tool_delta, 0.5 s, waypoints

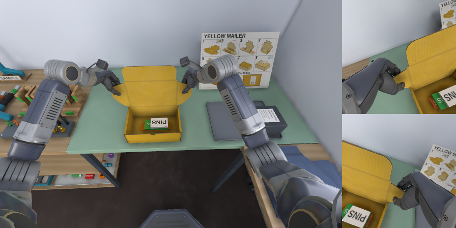R 57 458 505, -38 93 1, 0 -1 100, 18, tips 15 29 124, 21 62 125, 4 62 125, -13 61 122, -27 65 109. L -225 459 493, 37 93 3, 5 2 -100, 15, tips 15 -31 125, 21 -59 126, 4 -62 126, -13 -63 122, -27 -65 109. Base. Camera 1401, 0 78 62, 100 0 0

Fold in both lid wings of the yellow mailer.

R498496504496500506483t500507500i500489500m500490500r500491500l500490500 L498504504504500494485t499491500i500509500m500511499r500511500l500510500 B500500500
